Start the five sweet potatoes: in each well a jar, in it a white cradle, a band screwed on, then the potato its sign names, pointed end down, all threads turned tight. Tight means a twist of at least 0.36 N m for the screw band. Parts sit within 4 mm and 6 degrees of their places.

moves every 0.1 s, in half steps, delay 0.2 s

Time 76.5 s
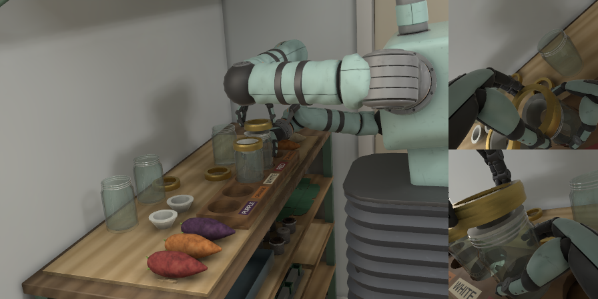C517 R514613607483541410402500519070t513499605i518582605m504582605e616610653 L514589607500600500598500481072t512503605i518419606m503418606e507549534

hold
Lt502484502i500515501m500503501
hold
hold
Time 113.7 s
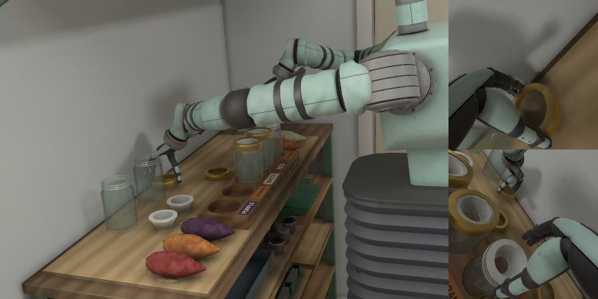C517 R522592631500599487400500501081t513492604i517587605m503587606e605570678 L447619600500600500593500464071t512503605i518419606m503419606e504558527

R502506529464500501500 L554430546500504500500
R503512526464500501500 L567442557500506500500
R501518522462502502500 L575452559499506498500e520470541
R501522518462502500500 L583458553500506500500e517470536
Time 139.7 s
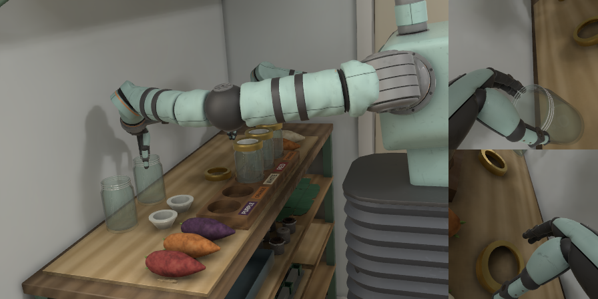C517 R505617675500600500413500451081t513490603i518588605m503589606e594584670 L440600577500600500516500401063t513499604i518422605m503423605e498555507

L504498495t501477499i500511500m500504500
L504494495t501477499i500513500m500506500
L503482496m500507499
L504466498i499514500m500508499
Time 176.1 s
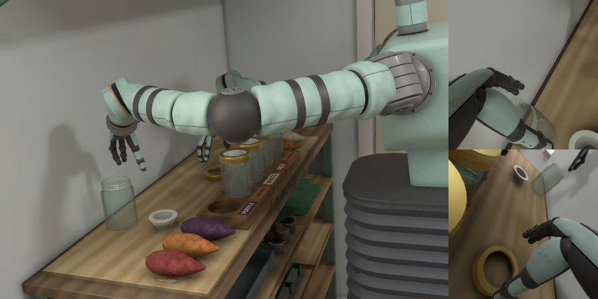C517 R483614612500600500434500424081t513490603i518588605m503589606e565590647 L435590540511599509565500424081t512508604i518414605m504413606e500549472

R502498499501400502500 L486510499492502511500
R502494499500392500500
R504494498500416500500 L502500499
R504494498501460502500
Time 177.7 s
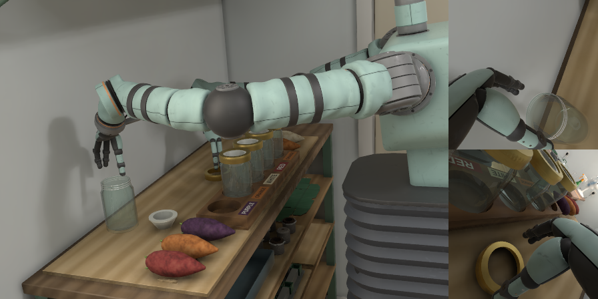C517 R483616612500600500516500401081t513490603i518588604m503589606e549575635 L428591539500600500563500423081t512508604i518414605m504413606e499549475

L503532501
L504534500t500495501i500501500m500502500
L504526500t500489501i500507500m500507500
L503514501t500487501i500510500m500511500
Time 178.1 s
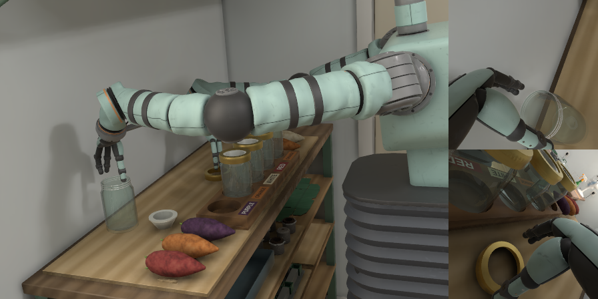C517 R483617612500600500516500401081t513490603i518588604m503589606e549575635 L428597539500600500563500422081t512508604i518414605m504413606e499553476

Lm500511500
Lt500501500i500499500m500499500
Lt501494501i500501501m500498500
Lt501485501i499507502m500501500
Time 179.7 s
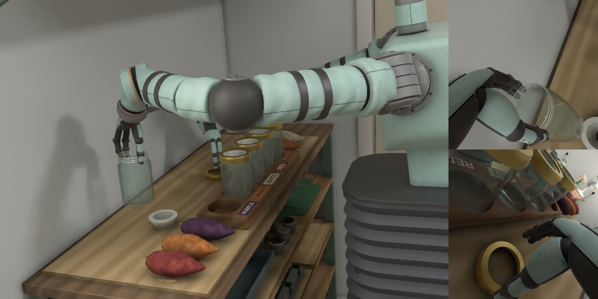C517 R483617612500600500516500401081t513490603i518588604m503589606e549575635 L445585540499600500563500423061t513496605i518422606m503423605e505542461

L614496504
L613498503
L609504505
L600510505
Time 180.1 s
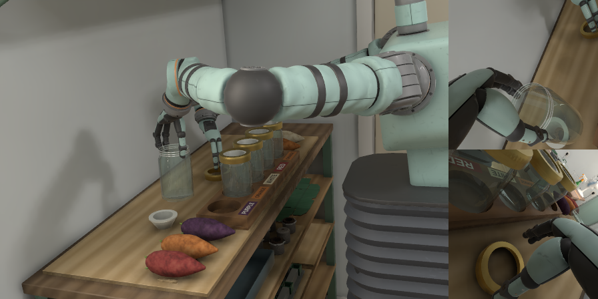C517 R483616612500600500516500401081t513490603i518588604m503589606e549575635 L469584540499600500563500423061t513496605i518422606m503423605e511538452

L573516504
L544520501
L521514500
hold
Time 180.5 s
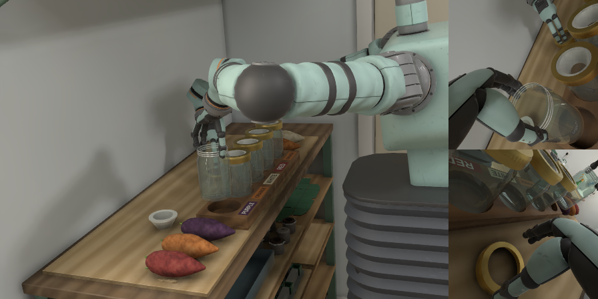C517 R483616612500600500516500401081t513490603i518588604m503589606e549575634 L487588541499600500563500423061t513496605i518422606m503423605e513538449

hold
hold
hold
hold
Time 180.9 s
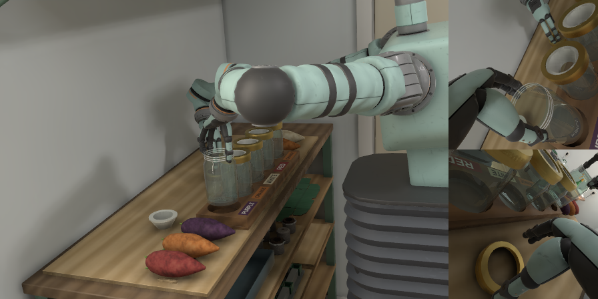C517 R483617612500600500516500401081t513490603i518588604m503589606e549575634 L489589541500600500563500422061t513496605i518422606m503423605e513538449

hold
hold
hold
hold
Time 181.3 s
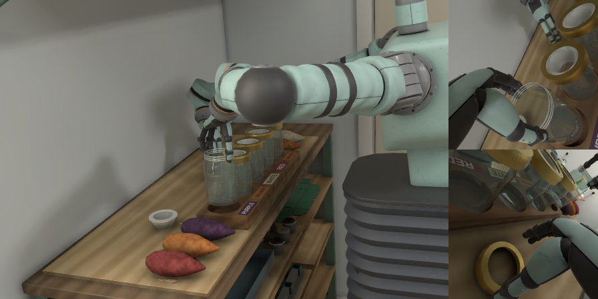C517 R483617612500600500516500401081t513490603i518588604m503589606e549575634 L489589541500600500563500422061t513496605i518422606m503423605e513538449

hold
hold
hold
hold
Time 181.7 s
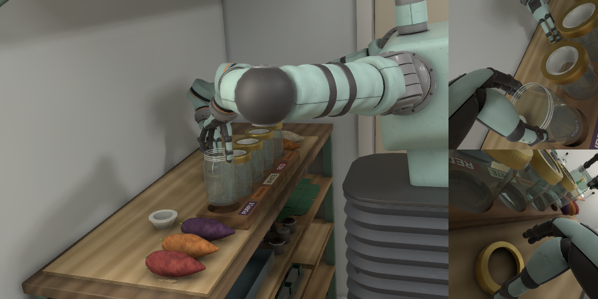C517 R483616612500600500516500401081t513490603i518588604m503589606e549575634 L489589541500600500563500422061t513496605i518422606m503423605e513538449

hold
hold
L503500501502500499500
L504504498504500498500
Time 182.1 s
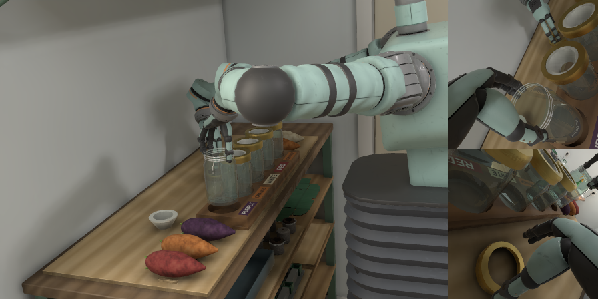C517 R483617612500600500516500401081t513490603i518588604m503589606e549575634 L489589541500600500563500422061t513496605i518422606m503423605e513538449

L504508498503500496500
L504512498
L502516499
L503518501
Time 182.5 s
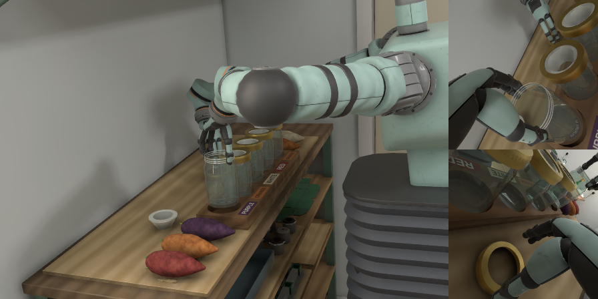C517 R483616612500600500516500401081t513490603i518588604m503589606e549575634 L489591540502600501563500422061t513496605i518422606m503423605e514539448

L503520501
L503518501
L504514500
L505508502
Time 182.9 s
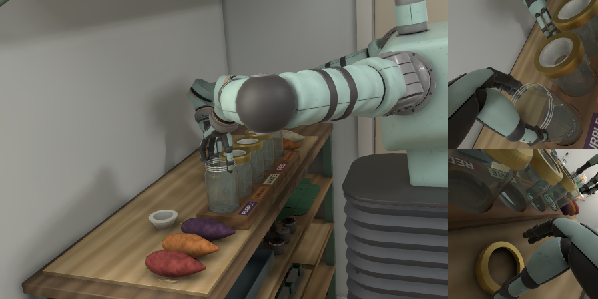C517 R483617612500600500516500401081t513490603i518588604m503589606e549575634 L488596540502600501563500422061t513496605i518422606m503423605e513542448

hold
L503498501
hold
hold
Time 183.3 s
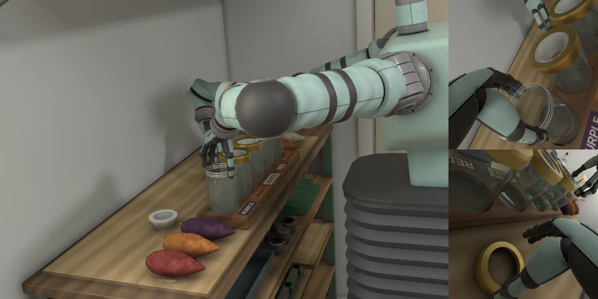C517 R483616612500600500516500401081t513490603i518588604m503589606e549575634 L489599540502600501563500422061t513496605i518422606m503423605e513543448

hold
hold
Li499512501m501505501
hold
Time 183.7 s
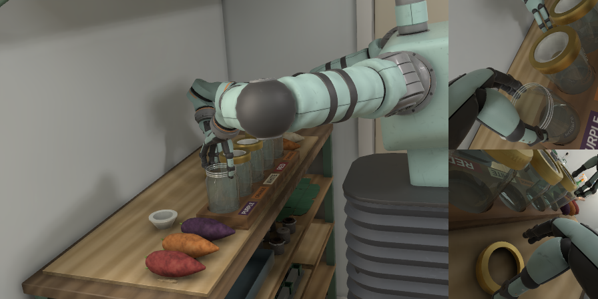C517 R483616612500600500516500401081t513490603i518588604m503589606e549575634 L489599540502600501563500422061t513496605i518422606m503423605e513543448

hold
hold
hold
L501496502t500485500i499510501m500504500
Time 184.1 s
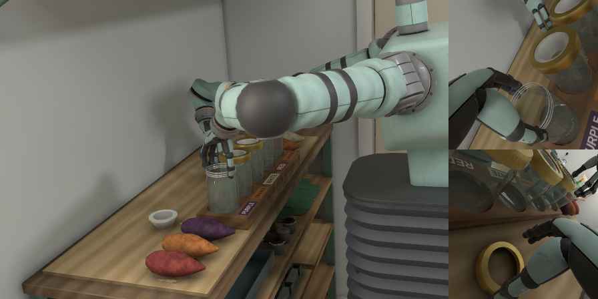C517 R483616612500600500516500401081t513490603i518588604m503589606e549575634 L489599540502600501563500422061t513495605i518422606m504422606e513543448

Lt500494500i500504500m500502500
L503496501t500501500i500499500m500499500
L503492501t500501500
L503480501t500501500i500498500m500498500
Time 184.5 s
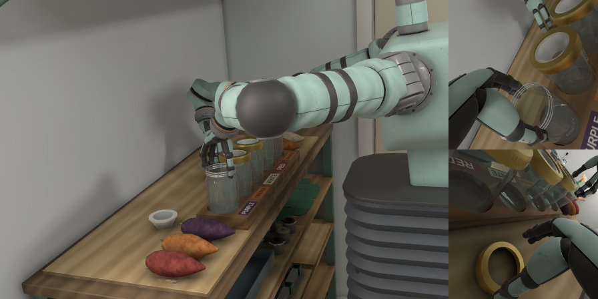C517 R483617612500600500516500401081t513490603i518588604m503589606e549575634 L489598540502600501563500422062t512496605i518421606m504422606e513543448

L501468502t500502500i500498500m500497500
L494464501500502500500t500506500i500496500m500495500
L481466499t500510499i500493499m500493500
L459480495500504500500e497490506
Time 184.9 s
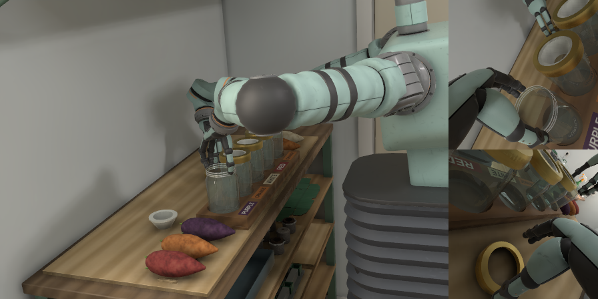C517 R483616612500600500516500401081t513490603i518588604m503589606e549575634 L488594540502600501563500422068t512499605i518418606m504419606e514540448

L439494492501508502500i500498500m499497500
L423506492499510503500i500501500
L417516490499508503500
L425524491499508503500
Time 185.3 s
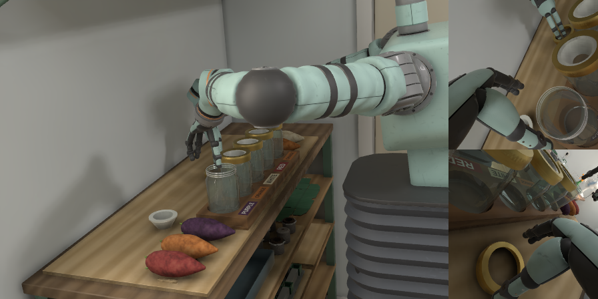C517 R483616612500600500516500401081t513490603i518588604m503589606e549575634 L477591539502600501559500419081t512508604i518413605m504413606e513540450

L434528492499508503500
L444538494499506503500
L454546495499506503500
L466554496499506503500
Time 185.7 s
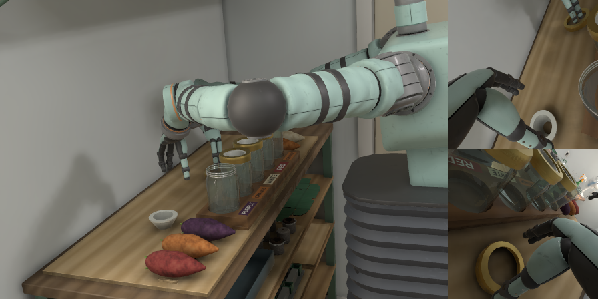C517 R483617612500600500516500401081t513490603i518588604m503589606e549575635 L461598537501600501554500416081t512508604i518414605m503413606e509546454

L478556498499506503500
L491546500499506503500
L498534501
L503516501
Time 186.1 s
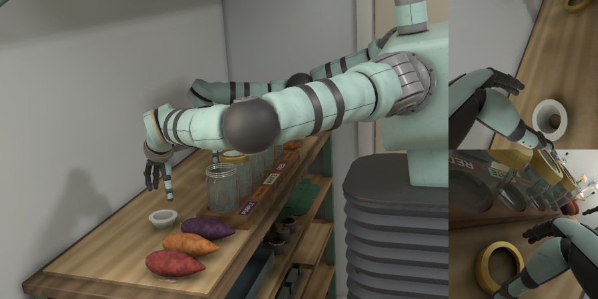C517 R483617612500600500516500401081t513490603i518588604m503589606e549575635 L453610536501600500550500413081t512508604i518414605m503413606e507553457

hold
L503496501500502500500
hold
hold
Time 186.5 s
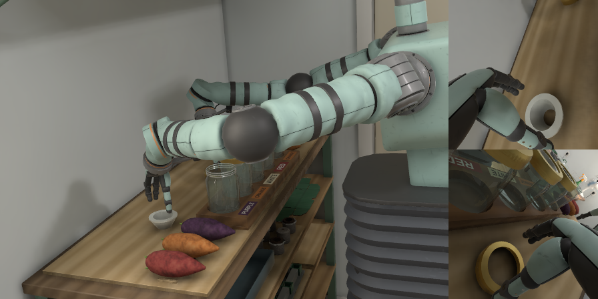C517 R483616612500600500516500401081t513490603i518588604m503589606e549575635 L453614536500600500549500413081t512508604i518414605m503413606e507555458

hold
hold
hold
hold
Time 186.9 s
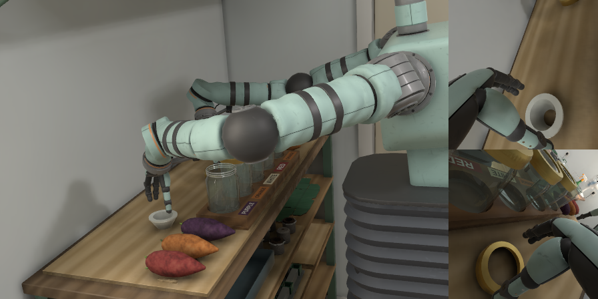C517 R483617612500600500516500401081t513490603i518588604m503589606e549575635 L453614536500600500548500412081t512508604i518414605m503413606e507555458

hold
hold
L503506501
L503518501
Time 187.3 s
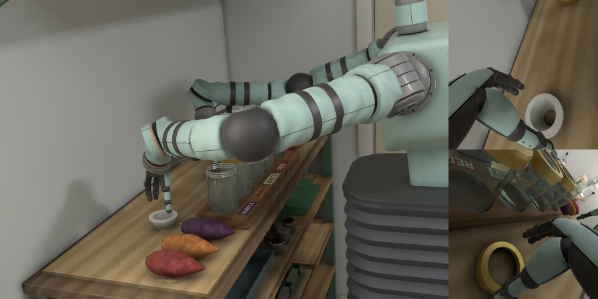C517 R483616612500600500516500401081t513490603i518588604m503589606e549575635 L453613536500600500548500412081t512508604i518414605m503413606e507555458

L503526501
L504528503t500494501i500504501m500501500
L503522501t500489501i500510501m500507500
L503510501t500487500i500512500m500511499
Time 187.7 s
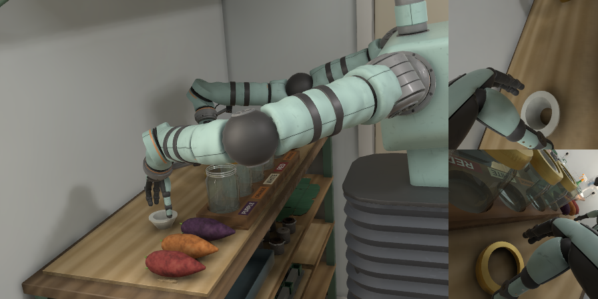C517 R483616612500600500516500401081t513490603i518588604m503589606e549575635 L453618536500600500548500412081t512508604i518414605m503413606e507558459

L503502501t500495500m500511499
Lt501500500i500498500m500499500
Lt501492501i500502501m500498500
Lt501483500i499507501m500501500
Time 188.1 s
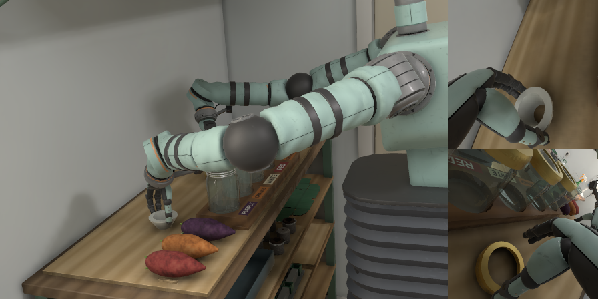C517 R483616612500600500516500401081t513490603i518588604m503589606e549575635 L453621536500600500548500412063t512499604i518423605m503424605e507559459

Lt501479500i499513501m500505500
L503494501i499514500
L503480501t501480499i500517500m500507500
L504460503500498500500t501481498
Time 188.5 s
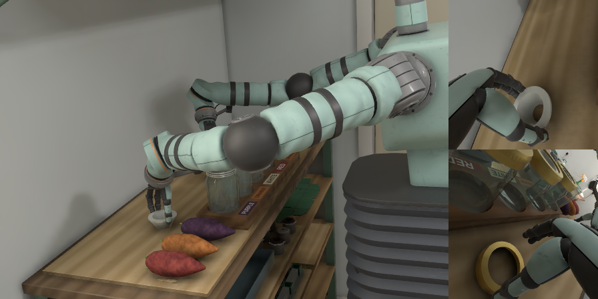C517 R483616612500600500516500401081t513490603i518588604m503589606e549575635 L453621536500600500548500412061t513495605i518422606m503422605e507559459

L504434503500494500500t501480498
L504414500500488500500e499450494
L510406501500486500500
L515404503500486500500
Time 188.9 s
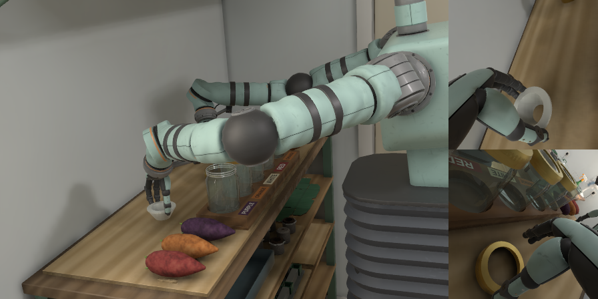C517 R483617612500600500516500401081t513490603i518588604m503589606e549575635 L453611536500600500551500414060t513496605i519423606m503423605e507552457

L527416504500486500500
L537430505500486500500
L549444507500488500500
L561456508500488500500
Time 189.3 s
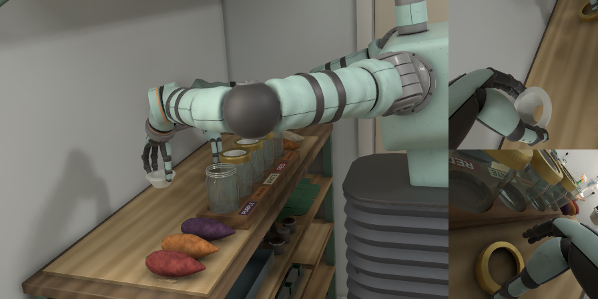C517 R483617612500600500516500401081t513490603i518588604m503589606e549575635 L457592536500600500561500420060t513496605i519423606m503423605e509541454

L576468511499488498500
L591480512499486498500
L596492514500484500500
L591502512500486500500
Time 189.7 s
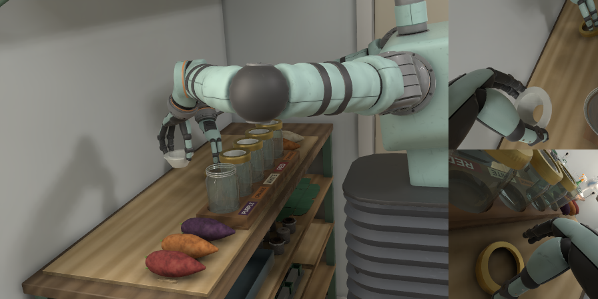C517 R483616612500600500516500401081t513490603i518588604m503589606e549575635 L471584538500600500568500427060t513496605i519423606m503423605e513535451

L568512509499488498500
L540518506501492497500
L518512504
hold
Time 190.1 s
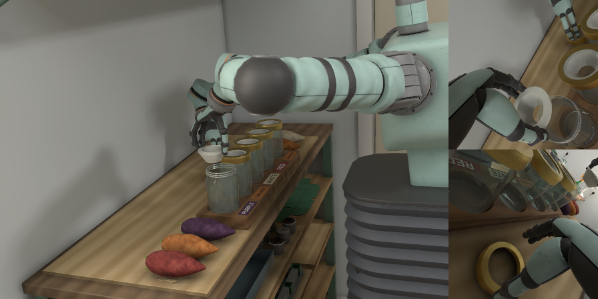C517 R483616612500600500516500401081t513490603i518588604m503589606e549575634 L488586540499600500575501434060t513496605i519423606m503423605e513535450

hold
L504498500
hold
hold
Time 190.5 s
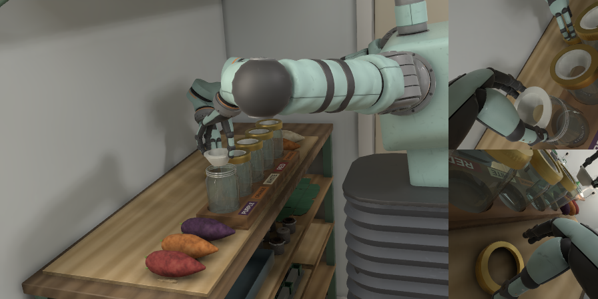C517 R483616612500600500516500401081t513490603i518588604m503589606e549575635 L489587540500600501576500434060t513496605i519423606m503423605e513535450

hold
hold
hold
hold
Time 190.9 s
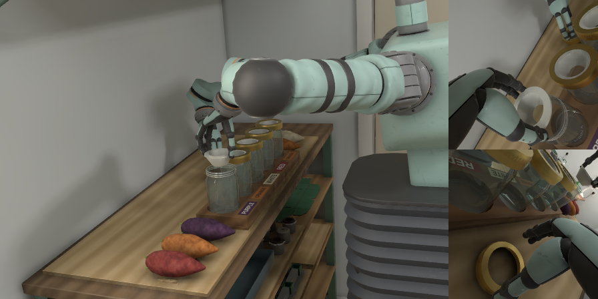C517 R483617612500600500516500401081t513490603i518588604m503589606e549575635 L489587540500600501575500434060t513496605i519423606m503423605e513535450

hold
hold
hold
Li498516499m501506499
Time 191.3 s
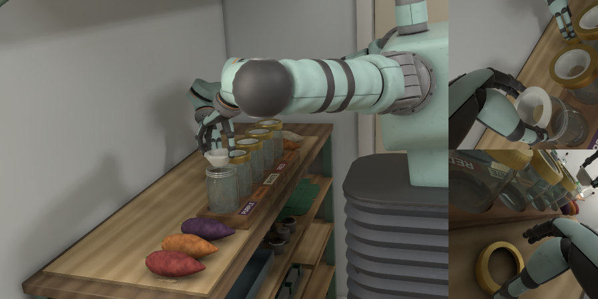C517 R483616612500600500516500401081t513490603i518588604m503589606e549575635 L489587540500600501575500434060t513496605i519423606m503423605e513535450

hold
hold
R503508501 L505508502
R501520502 L507520501i499514500m501505500
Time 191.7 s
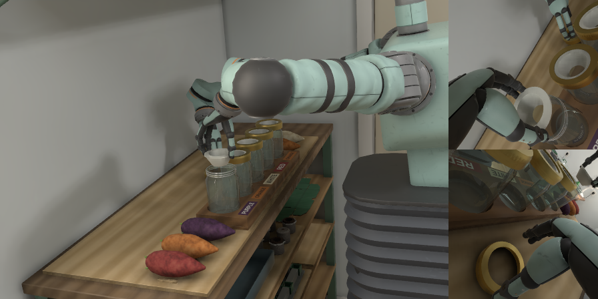C517 R483616612500600500516500401081t513490603i518588604m503589606e549575635 L489587540500600501575500434060t513496605i518423605m503423605e513535450

R503528501 L504528500
R503530501t500502501i500497501m500498500 L503528501
R503522501t500508501i500491501m500492500 L503524501
R504512500m500498500 L503514501t501485499i499511500m500504500
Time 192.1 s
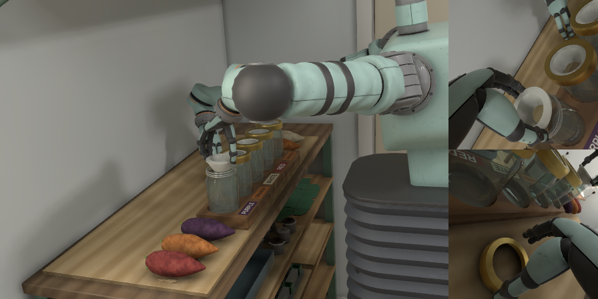C517 R483622612500600500516500401081t513490603i518588605m503589606e548576632 L489593540500600500575500434061t513496605i518423605m504423605e512539451

Rt500506502i500497501m500499500 Lt500495500i500504500m500501500
Rt500512503i499496501m500498500 Lt500501500i500499500m500499500
Rt501518503i499489502m500494500 Lt500501500i500499500m500499500
Ri499486502 L503494501t500502500i500498500m500498500
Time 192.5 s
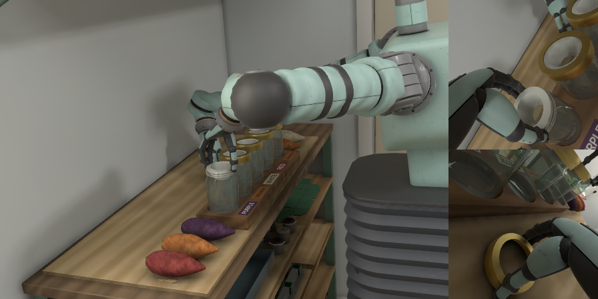C517 R483625612500600500516500401077t512495604i518583606m503586606e548576632 L489595540500600501575500434062t513497605i518422605m504423605e512540451

Rt501516502i500485501m500494500 L503482501t500502500i500498500m500497500
R504496503i500484501 L503468501502498499500
R505482502t500517501 L502462499508492493500t500508500i500493500m500493500
R504464500i499487501 L501460497516488487500t500511499m500491500
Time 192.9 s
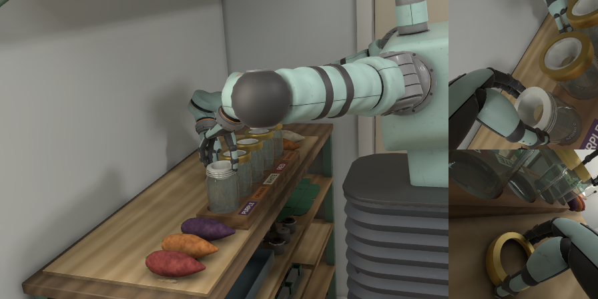C517 R483625612500600500516500401072t513497605i518581606m503582605e548576632 L490593540500600501576500435067t513499604i518420605m504420605e512538450

R504438500 L501458493521484484500i500494499
R504418500500498500500 L501454488524480482500i500497499
R505410493500496500500 L501456481528480480500
R504408486500494500500 L501466472529480482500
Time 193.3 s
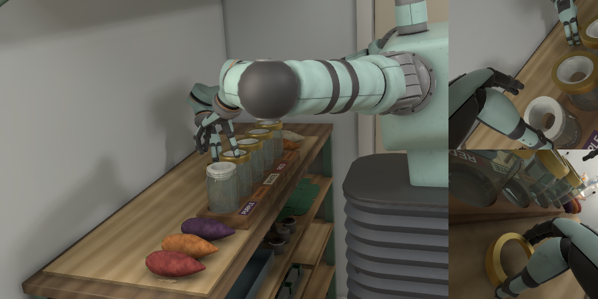C517 R483615613500600500516500401072t512497605i518581606m503581605e548573635 L489585539509599514582500443081t513509604i518413605m503411605e517534445

R506416474500494500500 L498486462528480485500
R508426459500496500500 L500506457529480487500
R507440442499496498500 L500524462529480487500
R508452427497496499500 L500536470530480488500
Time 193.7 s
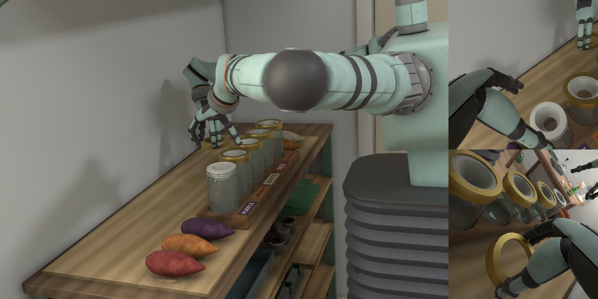C517 R483597608500600501520501402071t512497605i518581606m503581605e546566636 L489580533518591537590500456081t513510603i518412605m503411605e529531436

R511468415498494501500 L499544482531480490500
R512480405500494500500 L501546490531480490500
R511486403500496500500 L503548494531480490500
R510488401498496501500 L506548499532482492500
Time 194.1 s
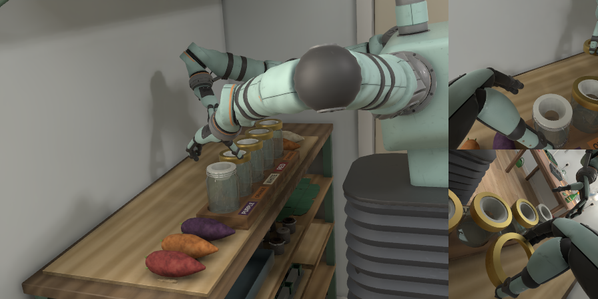C517 R485588591500600500524500403071t512497605i518581606m503581605e543564629 L488588528518578560596501471081t513510603i518412605m503411605e535532432

R512490400498494501500 L508548502531482495500
R512492400500494500500 L507548505532480496500
R512492400498494501500 L506546506532480496500
R513494402498494501500 L504544503530480497500e548644488
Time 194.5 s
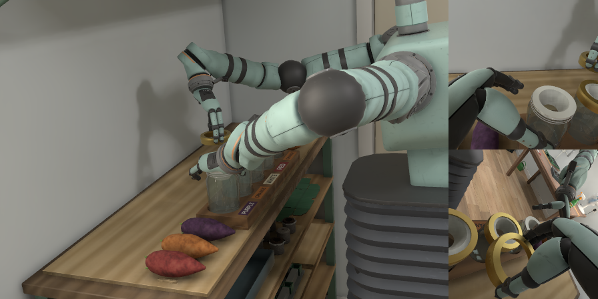C517 R486586569500600501528501404071t512497605i518581606m503581605e540562617 L489599529513560579599500484081t513510603i518412605m503411605e536547429

R513498407t502517502i499486501 L505536504524484498500
R512504416500496500500e497474440 L504528512516488500500
R508514443e497478461 L505522529509494500500
R504518470498498501500e499490478 L503520544503498501500t500493501i500503501m500503500
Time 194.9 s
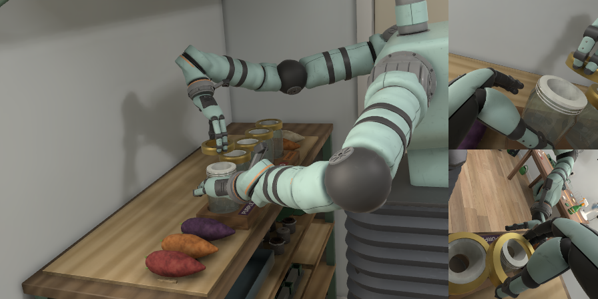C517 R488586547500600501531501405072t512497605i518581606m503581605e539558603 L489607530503543590600500497081t513510603i518412605m503411605e545573428

R503510489e501496490 L502516546t500491501i500505501m500505500
L503512539t500492501m500505500
L504506520t500494500i500502500m500505500
Lt500499500i500496499m500505500
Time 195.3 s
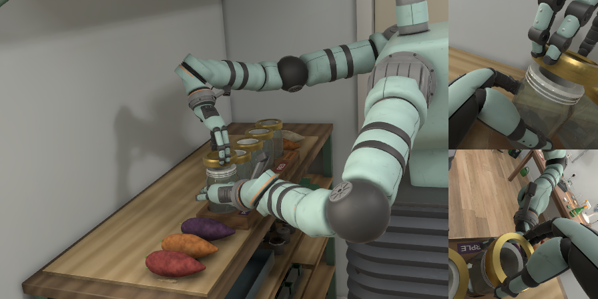C517 R489589540500600500533500406072t513497605i517581606m503581605e539557600 L489612538501540592600500498076t513504604i518416606m503414605e542582433

Lm500505500
Lm500505500
Lt500494501i500502501m500501500
Lt500485501i500507502m500504500
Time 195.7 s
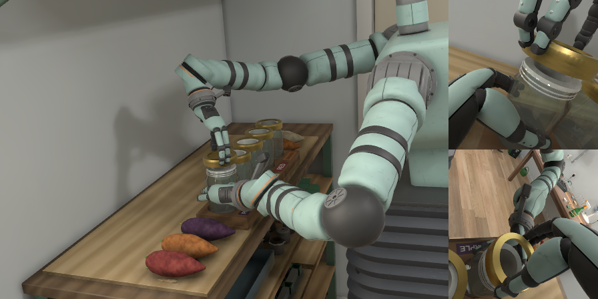C517 R489589540500600500533500406072t513497605i517581606m503581605e539557600 L489612540501540592600500499076t513504604i518413605m503418605e542583434

Rt500517501i500487501m500497500 Lt501478501i499512503m500507501
Lt501477500i499511502m500508500
Li500511502m500509500
hold
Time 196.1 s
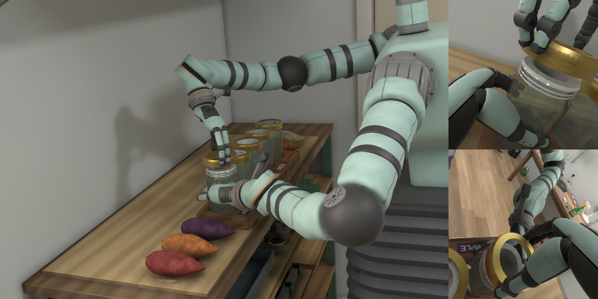C517 R489589540500600500533500406072t513497605i518581606m503581605e539557600 L489612540501540591600500498072t513501604i518416606m503419605e542583434

hold
hold
hold
hold
